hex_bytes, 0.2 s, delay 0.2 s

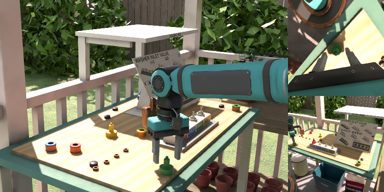R 76 455 962, 0 100 -1, -91 0 -41, 59. Base. Camera 517, 1 27 96, 100 -2 0

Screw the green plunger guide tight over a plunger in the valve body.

7FD80383E800800800778800800800
